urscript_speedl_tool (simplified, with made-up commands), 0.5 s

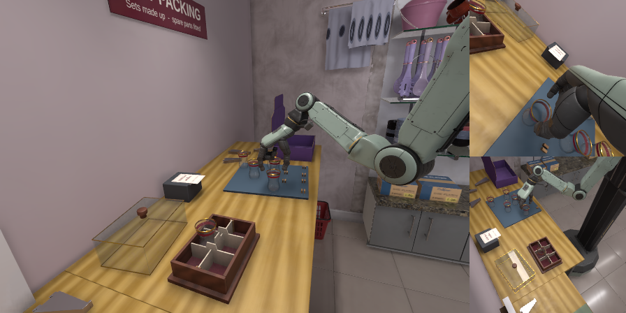R 130 328 794, 0 100 0, -99 0 13, 42, tips 19 14 149, 20 98 150, 8 53 89, -13 48 79. Camera 441, -2 33 94, 100 6 0

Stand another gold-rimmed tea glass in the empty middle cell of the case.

speedl(in_tool([0.000, 0.002, 0.041, 0.00, 0.00, 0.00]), a=5)
rq_move(183)
set_thumb([0.000, 0.014, 0.001])
set_index([0.000, -0.015, 0.000])
set_middle([0.000, 0.000, 0.000])
set_ring([0.000, 0.000, 0.000])
